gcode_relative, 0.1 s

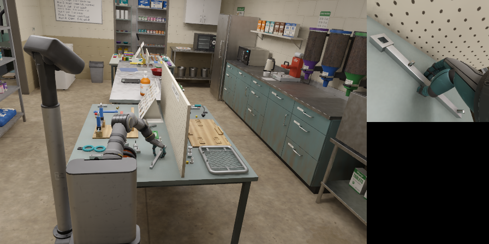R 511 -256 13, 0 0 -100, -39 -92 0, 31, tips 13 18 105, 17 61 106, 3 61 105. Base. Camera -891 -83 831, 90 -20 -38, -18 -98 8

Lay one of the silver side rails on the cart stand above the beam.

G91 G1 X0.0 Y0.0 Z0.0 A0.0 B0.0 C0.0 S23.4
M100 (thumb) 0.3 4.9 -0.3
M100 (index) 0.0 -5.9 0.0
M100 (middle) 0.0 -4.9 0.0
